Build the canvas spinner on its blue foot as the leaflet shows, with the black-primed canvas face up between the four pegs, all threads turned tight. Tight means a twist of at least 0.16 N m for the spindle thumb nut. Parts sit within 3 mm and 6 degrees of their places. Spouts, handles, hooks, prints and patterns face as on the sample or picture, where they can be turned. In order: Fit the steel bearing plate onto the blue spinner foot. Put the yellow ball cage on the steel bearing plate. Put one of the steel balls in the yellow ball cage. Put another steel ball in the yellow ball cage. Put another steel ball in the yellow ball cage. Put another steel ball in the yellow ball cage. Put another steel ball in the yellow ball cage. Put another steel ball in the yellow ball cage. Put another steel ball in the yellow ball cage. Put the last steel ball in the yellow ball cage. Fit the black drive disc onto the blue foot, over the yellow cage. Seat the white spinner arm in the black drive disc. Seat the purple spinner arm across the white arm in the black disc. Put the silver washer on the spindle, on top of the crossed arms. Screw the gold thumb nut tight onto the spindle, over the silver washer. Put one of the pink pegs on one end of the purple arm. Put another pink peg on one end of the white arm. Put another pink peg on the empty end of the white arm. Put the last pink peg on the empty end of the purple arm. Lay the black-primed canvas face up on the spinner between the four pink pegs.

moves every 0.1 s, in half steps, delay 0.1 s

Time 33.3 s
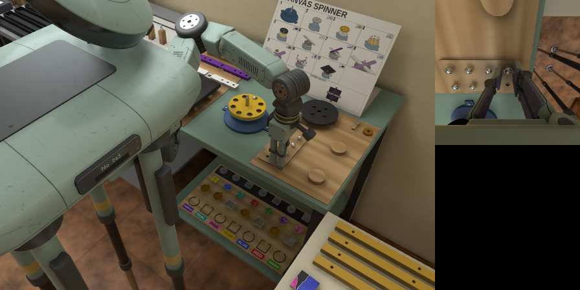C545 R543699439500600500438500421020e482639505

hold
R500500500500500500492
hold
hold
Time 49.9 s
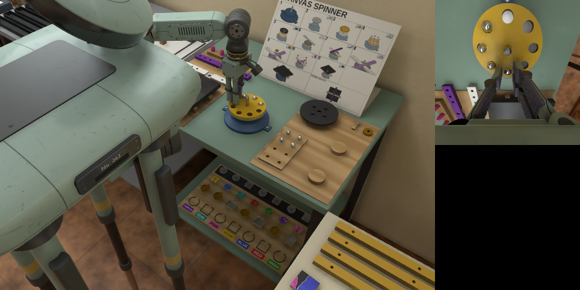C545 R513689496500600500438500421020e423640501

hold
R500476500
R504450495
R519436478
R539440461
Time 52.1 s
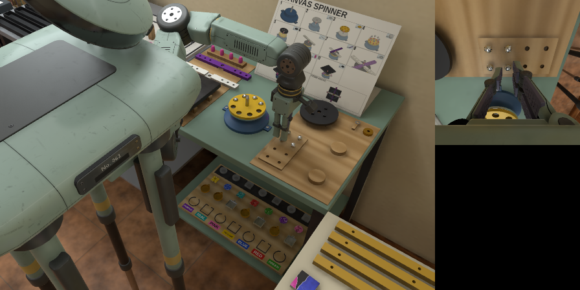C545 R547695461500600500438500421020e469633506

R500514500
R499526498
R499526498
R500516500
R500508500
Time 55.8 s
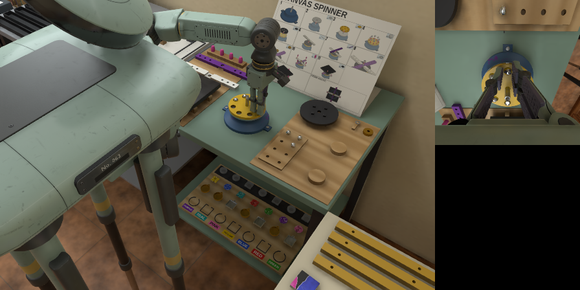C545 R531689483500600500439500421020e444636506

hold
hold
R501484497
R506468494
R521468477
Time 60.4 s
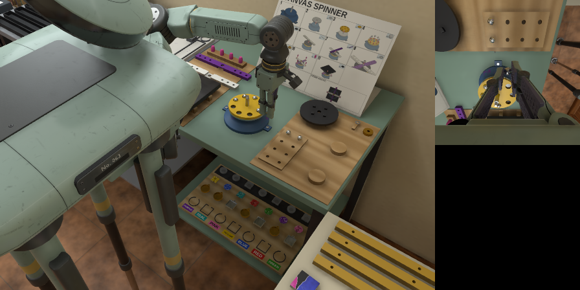C545 R534679471501600500438500421014e452634507

R418490561e403508481
R421504559e398502472
R434528549e419512476
R453548534e445530487
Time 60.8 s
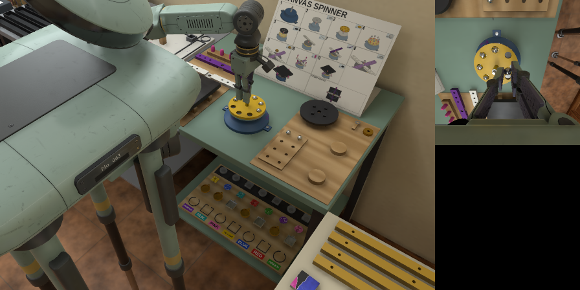C545 R517677483501600500438500421014e431636503

R477552517e473532498
R494544506
R500530500
R500518500
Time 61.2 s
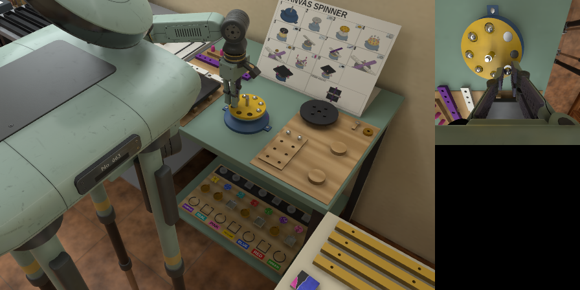C545 R511687488500600500438500421014e423642502

hold
R500502500
hold
hold
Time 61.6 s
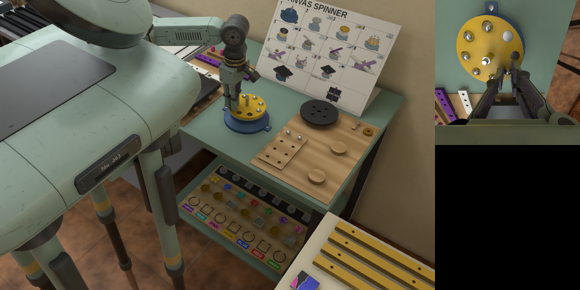C545 R511689488500600500438500421014e423643502

hold
R500500500500500500506
hold
hold
hold
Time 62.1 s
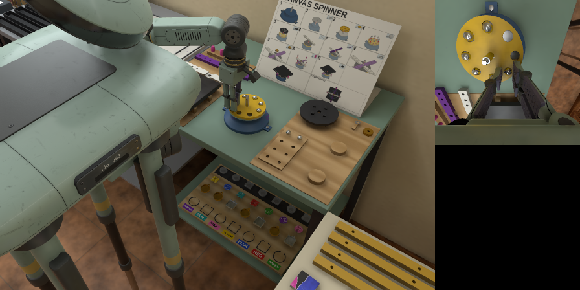C545 R511689488500600500438500421020e423643502

hold
hold
R502476499
R505452497
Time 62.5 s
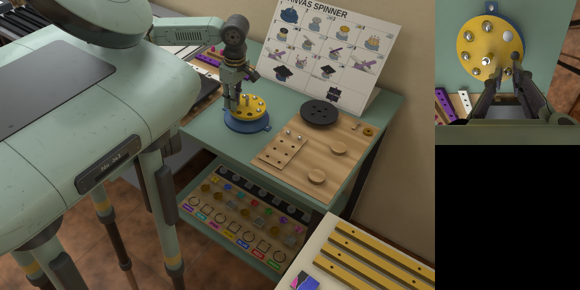C545 R511689488500600500438500421020e423643502

R522440491
R545440481
R568462469
R586486460
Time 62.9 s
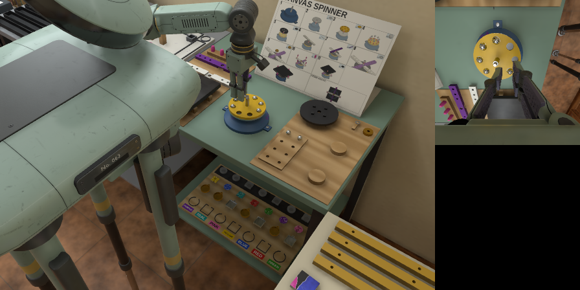C545 R518676485500600500438500421020e429636502

R592510459
R593526460
R589538461
R583546462
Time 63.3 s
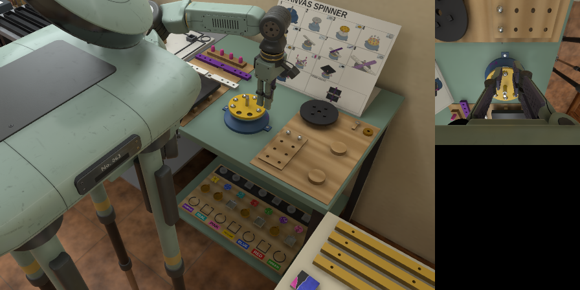C545 R537679476499600500438499421020e451630505

R578556466
R565560471501500497500
R539554483
R517542494
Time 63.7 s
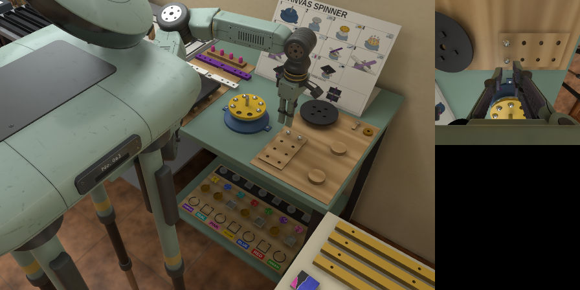C545 R552691469499600500438500421020e469632505

R504524500
hold
hold
hold
hold
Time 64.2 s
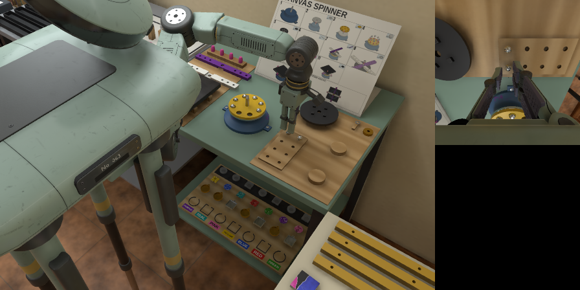C545 R554695469500600500438500421020e471634506

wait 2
R498514501
R498528501
R500526500
R499518498
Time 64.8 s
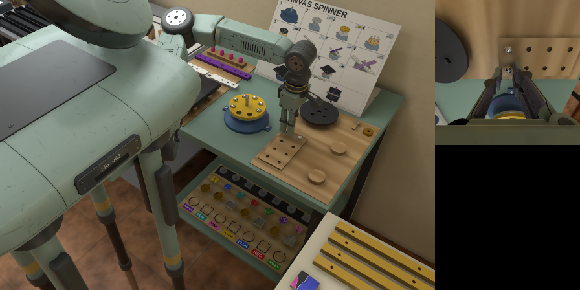C545 R553699469500600500438500421020e471636507

hold
hold
hold
R500500500500500500492
hold
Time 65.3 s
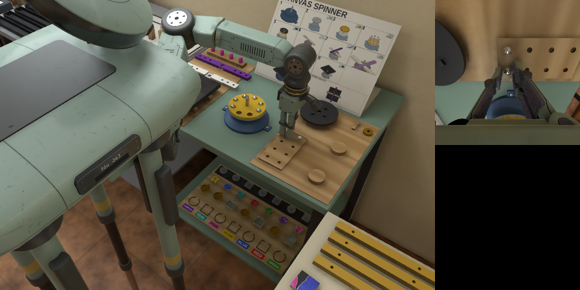C545 R553700469500600500438500421020e471637507

hold
hold
hold
R500500500500498500497
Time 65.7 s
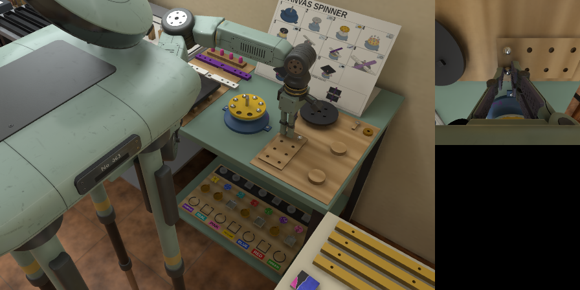C545 R553700469500600500438500421014e471637507

hold
R500500500500500500500
hold
R498488501
R494466501
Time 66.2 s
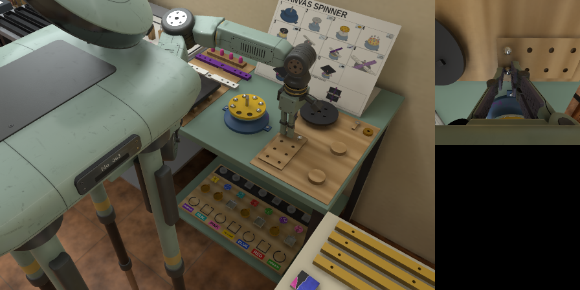C545 R553700469500600500439500421014e471637507

R476450508
R447442517
R422444526
R408450530
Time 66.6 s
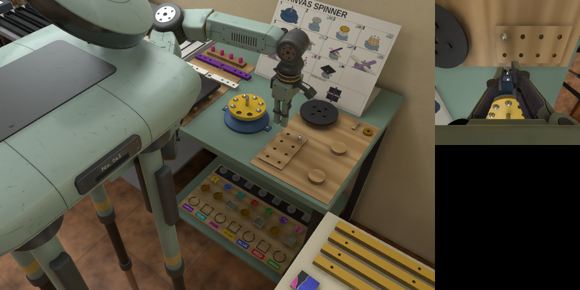C545 R545689471500600500439501421014e464633506

R408468530
R411486527
R433506521
R462526512
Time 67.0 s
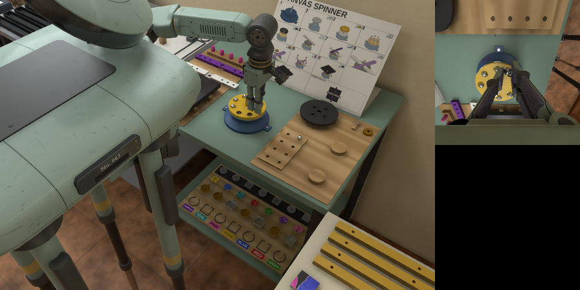C545 R526683477501600500439501421014e442633505

R486534504
R497526502
R498514501
R500506500
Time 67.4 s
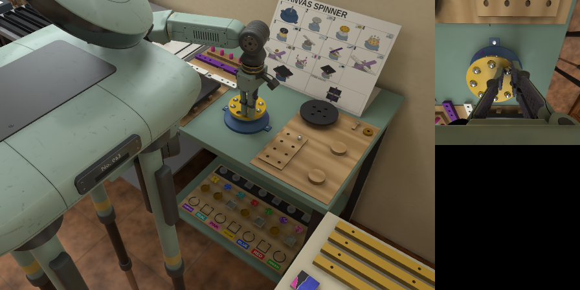C545 R523689479500600500439500421014e437636505

hold
hold
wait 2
R500500500500500500506
hold
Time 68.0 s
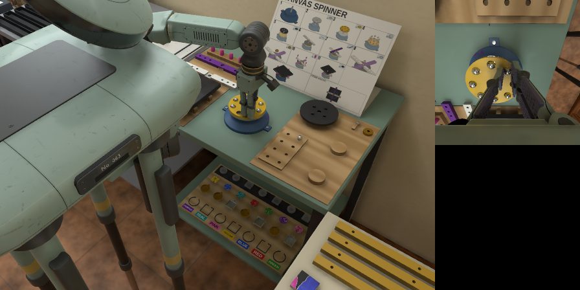C545 R523689478500600500439500421014e437636505

hold
hold
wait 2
R502480499
R510464496
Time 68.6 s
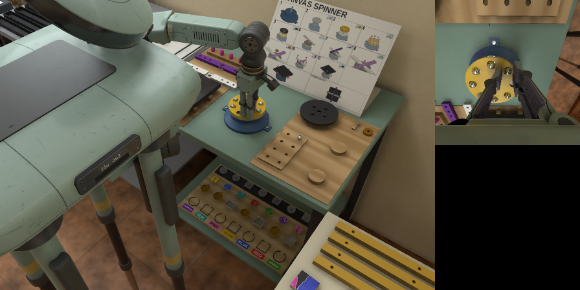C545 R523689478500600500439500421020e437636505

R535466485
R562480475
R585494466
R594504462
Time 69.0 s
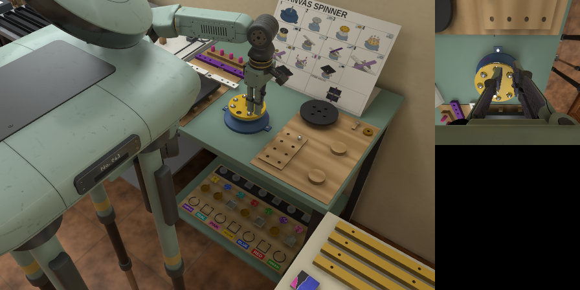C545 R530683475500600500439500421020e446632505

R594514462e607498501
R594524462e610530506
R588534464e604540503
R575542469e583532497
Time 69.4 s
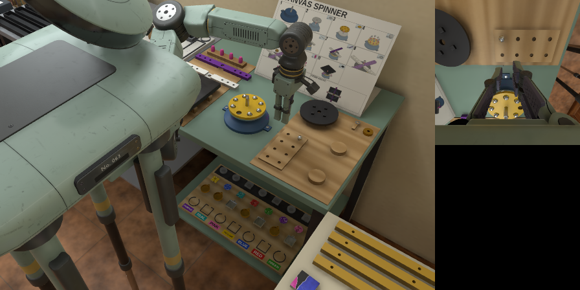C545 R550685467499600500439500421020e469632505

R545542481e549520495
R518538491
R504522500
R500508500
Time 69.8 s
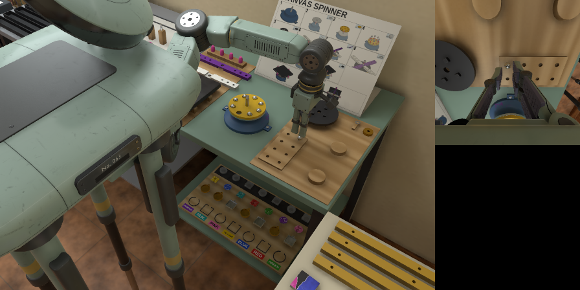C545 R561694462499600500439500421020e482637505

hold
hold
hold
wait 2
R500514500
